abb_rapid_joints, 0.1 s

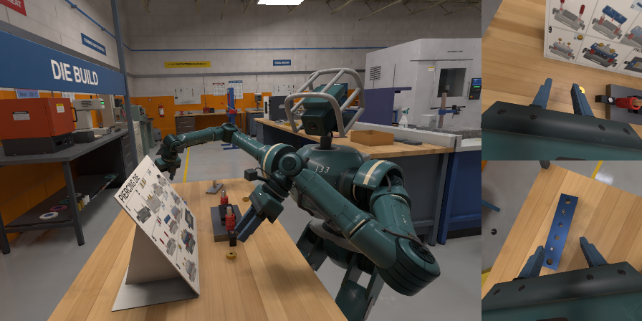R joints -22 115 20 89 -96 85 87, 439 -583 90, 9 -48 -87, -98 -22 1, 68. L joints 78 37 -53 123 -116 96 48, 469 93 117, 59 -27 -76, -43 -90 -1, 38. Torso joints 266. Base. Camera 807 598 445, -55 -80 -23, -82 57 -4
T_ROB_R: MoveAbsJ [-22.4,115.2,20.4,89.3,-96.0,85.4,87.4], vmax, fine, tool0;
T_ROB_R: g_MoveTo 67.7;
T_ROB_L: MoveAbsJ [78.4,37.4,-52.9,122.9,-115.8,95.7,48.2], vmax, fine, tool0;
T_ROB_L: g_MoveTo 37.8;
Set_torso [266.3];
Set_base [0.0,0.0,0.0];

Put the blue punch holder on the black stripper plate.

T_ROB_R: MoveAbsJ [-29.7,119.3,21.5,81.8,-93.0,84.3,93.1], vmax, fine, tool0;
